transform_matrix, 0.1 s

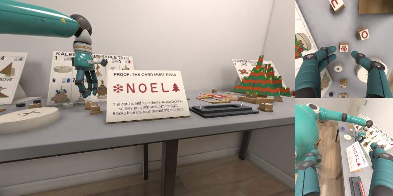R 290 -256 348, 23 89 -40, 95 -11 30, 126, tips 0 -75 146, 12 74 147, -12 74 147. L 613 128 68, -1 0 -100, -99 12 1, 37, tips 0 28 146, 12 -27 146, -12 -27 146. Base. Camera 180 -20 129, 96 -21 -21, -21 -98 0
right matrix: -0.227 0.946 0.231 0.290 0.445 -0.111 0.889 -0.256 0.866 0.305 -0.396 0.348; gripper: 0.126; thumb: 0.000 -0.075 0.146; index: 0.012 0.074 0.147; middle: -0.012 0.074 0.147
left matrix: -0.116 -0.993 -0.007 0.613 -0.993 0.116 -0.002 0.128 0.002 0.007 -1.000 0.068; gripper: 0.037; thumb: 0.000 0.028 0.146; index: 0.012 -0.027 0.146; middle: -0.012 -0.027 0.146
base: 0.000 0.000 0.000

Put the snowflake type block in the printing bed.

right matrix: -0.227 0.946 0.232 0.290 0.445 -0.111 0.889 -0.256 0.866 0.305 -0.396 0.348
left matrix: -0.115 -0.993 -0.006 0.613 -0.993 0.115 -0.002 0.128 0.003 0.005 -1.000 0.064; gripper: 0.036; thumb: 0.000 0.027 0.146; index: 0.012 -0.026 0.146; middle: -0.012 -0.026 0.146
